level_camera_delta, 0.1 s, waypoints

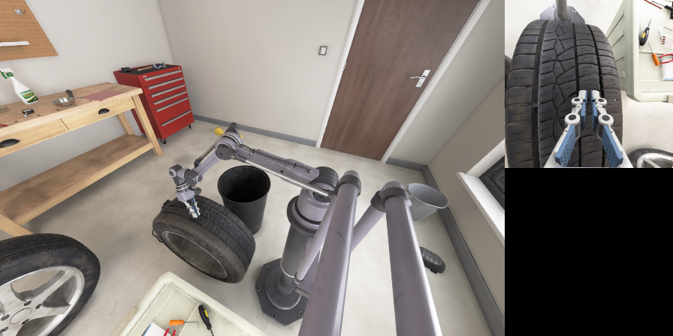R -287 721 501, 27 90 -34, -44 -20 -87, 6. Camera 1396, 0 64 76, 100 0 0

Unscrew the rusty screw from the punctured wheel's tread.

R499511505503481500494
